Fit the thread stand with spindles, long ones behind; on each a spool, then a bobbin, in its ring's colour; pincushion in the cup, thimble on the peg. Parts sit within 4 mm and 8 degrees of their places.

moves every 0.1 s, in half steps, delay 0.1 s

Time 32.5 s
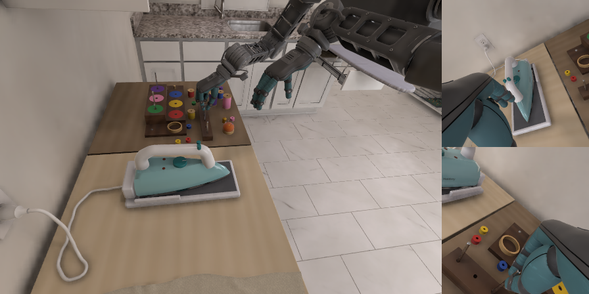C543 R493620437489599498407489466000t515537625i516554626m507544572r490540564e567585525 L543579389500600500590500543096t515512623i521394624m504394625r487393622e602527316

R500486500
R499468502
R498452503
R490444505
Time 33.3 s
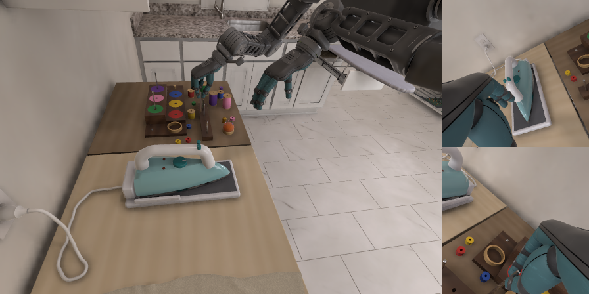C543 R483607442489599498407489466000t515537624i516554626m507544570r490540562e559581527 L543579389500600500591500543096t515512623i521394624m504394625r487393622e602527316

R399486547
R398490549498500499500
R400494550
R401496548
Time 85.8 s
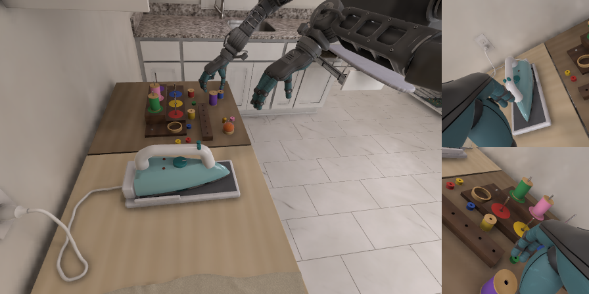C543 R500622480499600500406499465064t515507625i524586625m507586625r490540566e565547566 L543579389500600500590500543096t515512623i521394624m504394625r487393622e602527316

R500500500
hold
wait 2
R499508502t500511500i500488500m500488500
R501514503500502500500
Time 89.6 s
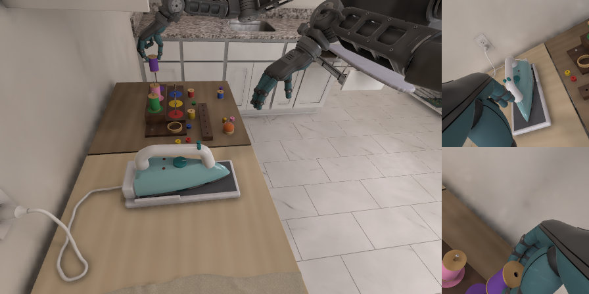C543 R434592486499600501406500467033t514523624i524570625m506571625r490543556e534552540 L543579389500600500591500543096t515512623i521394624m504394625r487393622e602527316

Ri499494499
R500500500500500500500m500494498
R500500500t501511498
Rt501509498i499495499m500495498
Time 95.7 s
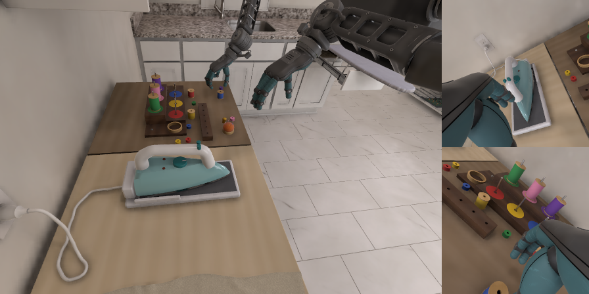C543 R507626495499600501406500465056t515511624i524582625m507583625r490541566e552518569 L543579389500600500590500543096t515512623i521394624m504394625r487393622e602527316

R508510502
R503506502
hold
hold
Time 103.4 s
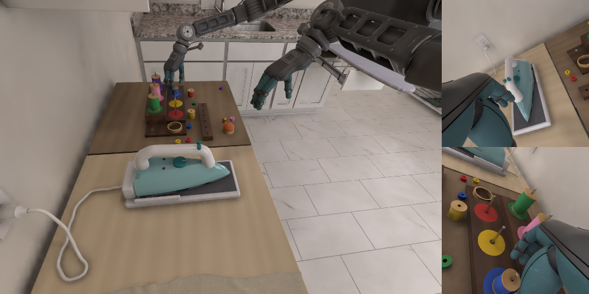C543 R456620490497600501453500412057t515511624i523582625m506582625r490540565e544552551 L543579389500600500591500543096t515512623i521394624m504394625r487393622e602527316

R549490523499488497500r500500501
R559522526499486497500
R559542526499486497500
R545544518499490497500
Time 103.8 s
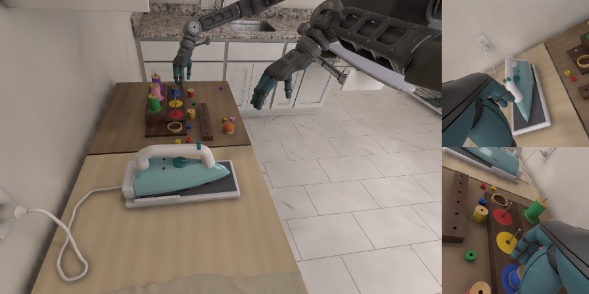C543 R468623495499600501462500408057t515511624i523582625m506582625r490540566e550547558 L543579389500600500591500543096t515512623i521394624m504394625r487393622e602527316

R526534511501494498500
R509520505500496500500
R503514502
hold
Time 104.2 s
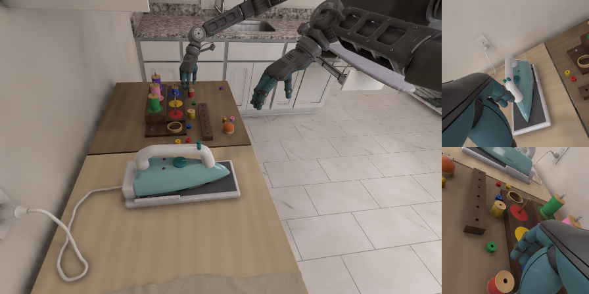C543 R472628496499600501465501406057t515511624i523582625m506582625r490540566e551548559 L543579389500600500590500543096t515512623i521394624m504394625r487393622e602527316

hold
hold
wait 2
R500508500t500512500i500488500m500488500
R500516500
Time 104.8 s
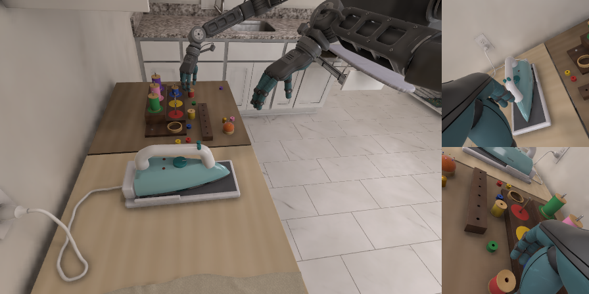C543 R472629496499600501465501406052t515513624i523579626m506580625r490540566e551549558 L543579389500600500591500543096t515512623i521394624m504394625r487393622e602527316

R500522500t500512500i500488500m500488500
R500524500501500498500t500509500e496510491
R500524500t500503500i500495500m500495500e496508491
R500518500t500503500
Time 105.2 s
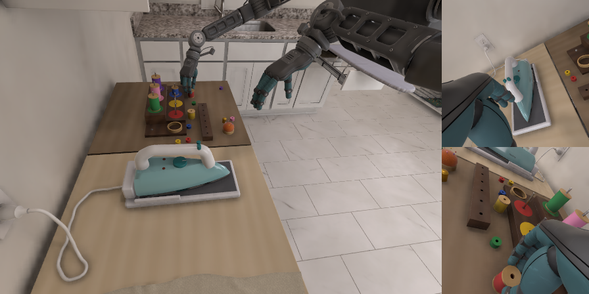C543 R471633496500600501465501406028t515525625i523568626m506568625r490540566e551551556 L543579389500600500591500543096t515512623i521394624m504394625r487393622e602527316

R500512500t501505499i500497499m500498499
Rt502516496i499494498m500494498r500500497
Rt502522493i499491497m500491496
Rt502519494i499492498m500492497r500500497
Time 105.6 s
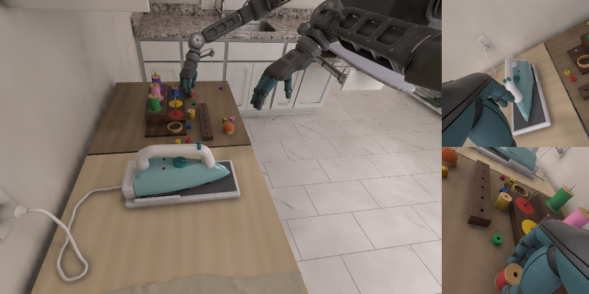C543 R471635496500600501465501406024t515527624i523566625m506566625r490540564e551552556 L543579389500600500591500543096t515512623i521394624m504394625r487393622e602527316

Ri499491498m500491497r500500497
R500500500t501517495m500492497r500500497
R500488496r500500497
R497474489500502500500t501514496i499493498m500493498r500501497
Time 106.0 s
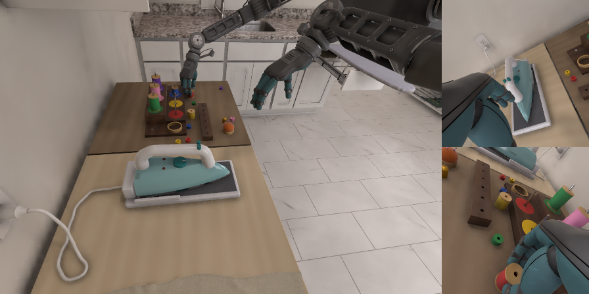C543 R472634496500600501465501406024t515527624i524566625m506566625r490540560e551552556 L543579389500600500591500543096t515512623i521394624m504394625r487393622e602527316

R492454470500504500500t501510498i499495499m500495499
R488442446500506500500r500501498
R484440425500506500500r500501498
R483444415500508500500t501510498
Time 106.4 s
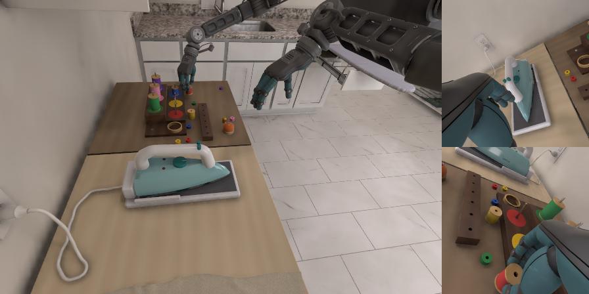C543 R469623486500600501461501408025t515526624i524566625m506567625r490541557e548550555 L543579389500600500590500543096t515512623i521394624m504394625r487393622e602527316

R482450410500510500500t501509498i499496499m500496499r500501499
R481456407499510502500r500501499
R482462405499508502500t501508498
R482466405500508500500i500496499
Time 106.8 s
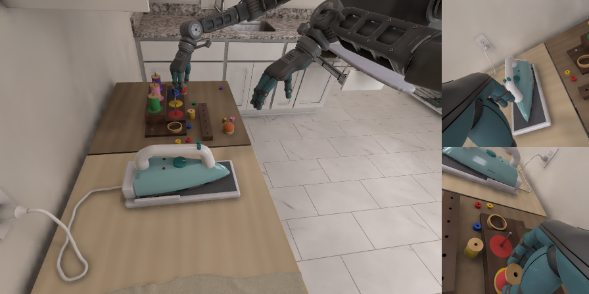C543 R465614467500600501455501411025t515526624i523566625m506567626r490543556e541554546 L543579389500600500590500543096t515512623i521394624m504394625r487393622e602527316

R481476407500508500500
R483488415500508500500
R489500437499506502500
R493510461499504502500
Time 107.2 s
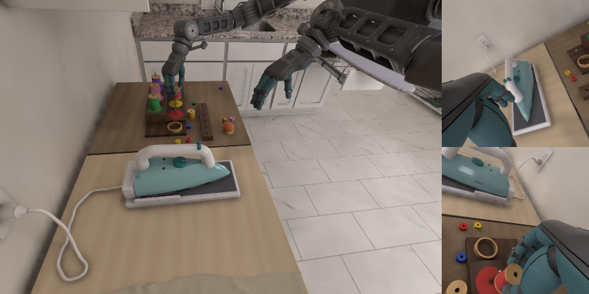C543 R462611449500600501450501413025t515526624i524566625m506567626r490543556e535559534 L543579389500600500590500543096t515512623i521394624m504394625r487393622e602527316

R496514484
R497510493500502500500
R498506499
hold
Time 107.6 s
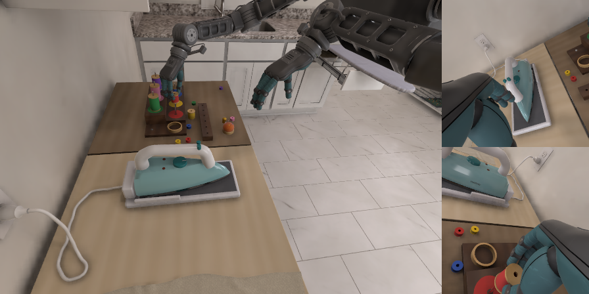C543 R461613447499600501449501414025t515526624i524566625m506567626r490543556e535560531 L543579389500600500591500543096t515512623i521394624m504394625r487393622e602527316

hold
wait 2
R501502498499500502500
R501506498497500505500
R501506498
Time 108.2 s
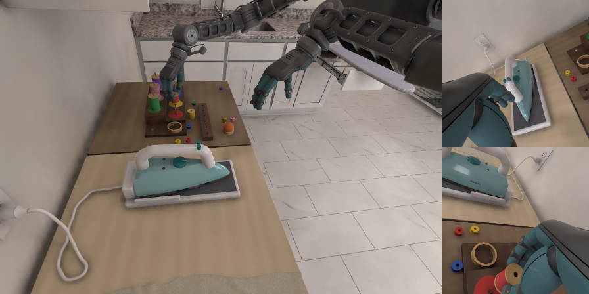C543 R461613447499600500449500414025t515526624i524566625m506567626r490543556e536561532 L543579389500600500590500543096t515512623i521394624m504394625r487393622e602527316

R500506500
R500508500
R502512501
R502510501
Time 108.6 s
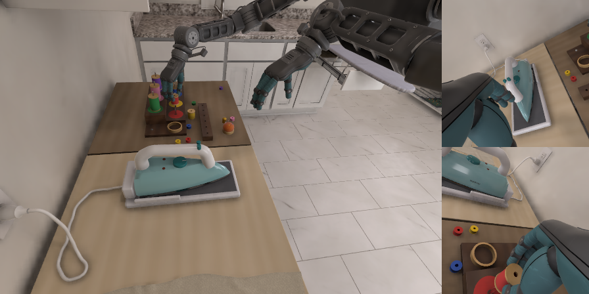C543 R461615447497600500449498414025t515526624i524566625m506567626r490543556e536561532 L543579389500600500590500543096t515512623i521394624m504394625r487393622e602527316

hold
hold
hold
R499512502
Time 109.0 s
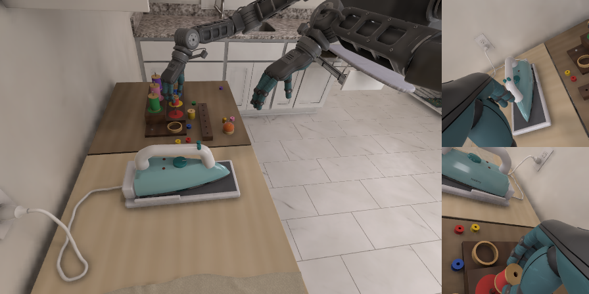C543 R461616447497600500449498414025t515526624i524566625m506567626r490543556e536562532 L543579389500600500590500543096t515512623i521394624m504394625r487393622e602527316

R499528502
R499542502
R498546499
R497544501
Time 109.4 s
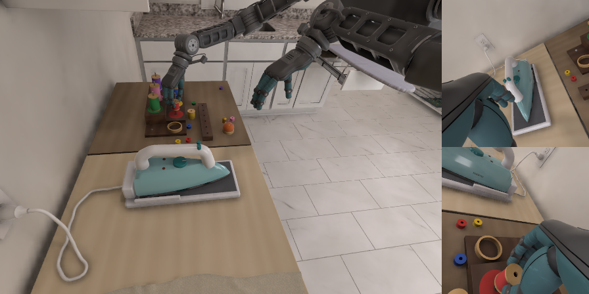C543 R461624447497600500449498414025t515526624i524566625m506567626r490543556e537564530 L543579389500600500590500543096t515512623i521394624m504394625r487393622e602527316

R497534501
R500520500
hold
hold
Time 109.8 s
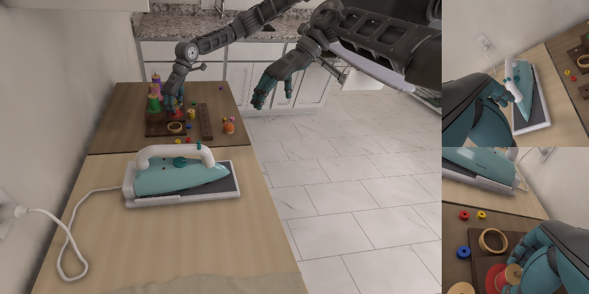C543 R461628447497600500449498414025t515526624i524566625m506567625r490543556e538565528 L543579389500600500591500543096t515512623i521394624m504394625r487393622e602527316

hold
Rt501506499i499497499
Rt500502500i500499500m500499500
R500500500t500499500i500501500m500501500
Rt500497500i500503500m500503500
Rt500495500i500505500m500505500
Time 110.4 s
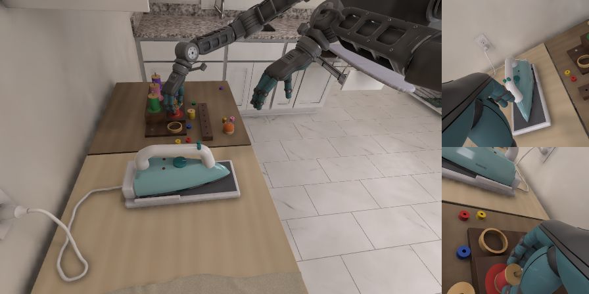C543 R461628447497600500449498414028t515525624i524567626m506568626r490543556e538565528 L543579389500600500591500543096t515512623i521394624m504394625r487393622e602527316

R500498500t500485500i500516500m500515500r500498504
R502488501500494500500t500488500i500514500r500497506
R506478501500488500500t500492500i500509500r500498508
R514474504500482500500t500498500m500502500
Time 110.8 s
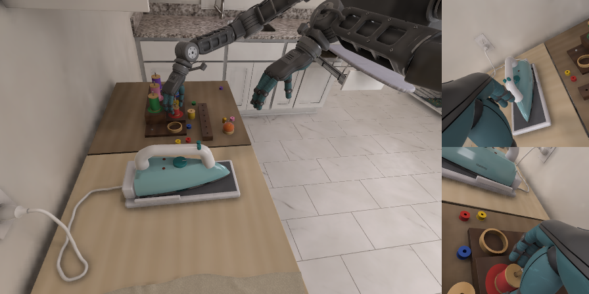C543 R461627447497600500452498413055t515512624i524581626m507582626r490540561e537564529 L543579389500600500590500543096t515512623i521394624m504394625r487393622e602527316

R522476506501478498500r500500504
R528482508501474498500
R533488508501472498500
R536498510501470498500
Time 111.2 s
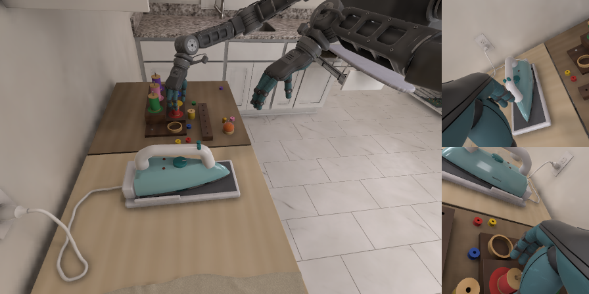C543 R466622449498600500467499406056t515511624i524582626m507582626r490540566e537562533 L543579389500600500591500543096t515512623i521394624m504394625r487393622e602527316

R538504511501470498500
R536512510501472498500
R531518507501474498500
R523522504501478498500
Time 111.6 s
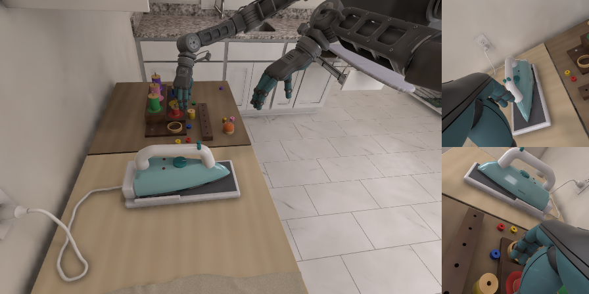C543 R474624451499600501487500401056t515511624i524582626m507582626r490540566e538562535 L543579389500600500591500543096t515512623i521394624m504394625r487393622e602527316

R514522504499482497500
R508518502500488500500
R503512499500494500500
R500508500
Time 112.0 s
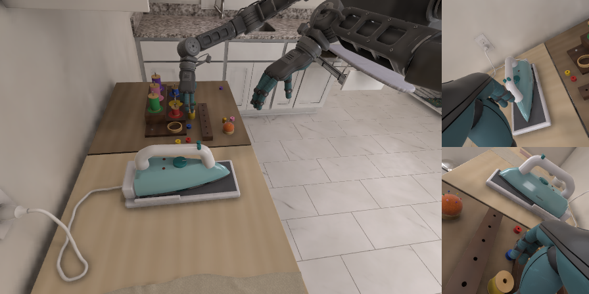C543 R477628451499600501499501400056t515511624i524582626m507582626r490540566e538563534 L543579389500600500590500543096t515512623i521394624m504394625r487393622e602527316

hold
hold
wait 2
R500506500t500512500i500488500m500487500
R499514502
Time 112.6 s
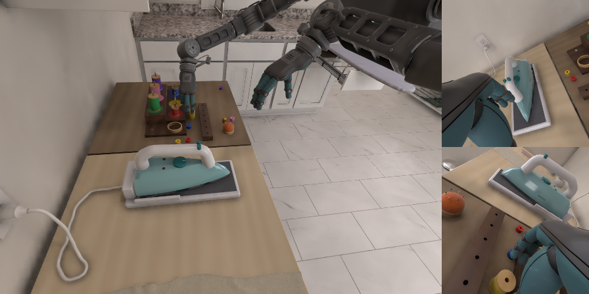C543 R476629451500600501499501400056t515511624i524582626m507582626r490540566e538563533 L543579389500600500591500543096t515512623i521394624m504394625r487393622e602527316

R501522503t500511500i500487500m500487500
R502526501t500509500
R501524498t500503500i500495500m500496500
R501518498t500504500m500499500
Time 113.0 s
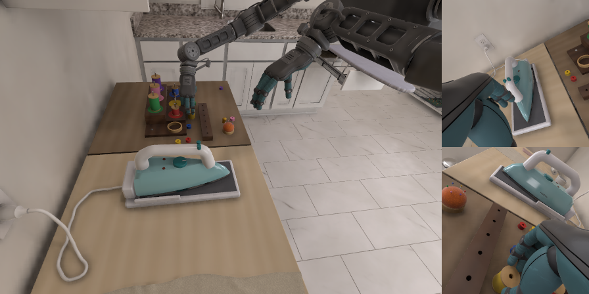C543 R477633452500600501499501400028t515525625i524568626m507567626r490540566e539565532 L543579389500600500591500543096t515512623i521394624m504394625r487393622e602527316

R500512500t501505498i499495498m500496498
Rt501512497i499493498m500493497r500500497
Rt501512496i499493498
Rt502513497r500500497
